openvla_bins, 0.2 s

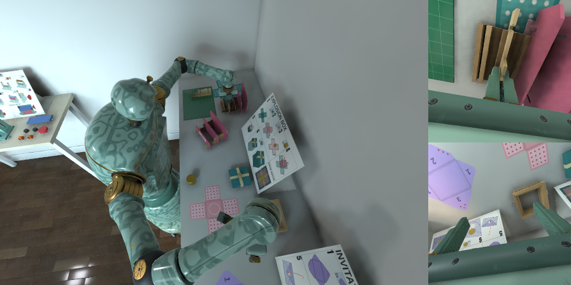R 113 283 583, 7 56 82, 5 -83 56, 110. L 93 -255 1268, 7 56 83, 99 -13 1, 3. Base. Camera 1727, -7 -56 -82

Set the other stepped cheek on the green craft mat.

128 128 128 128 128 128 255 128 121 117 128 128 128 0 128 128 128
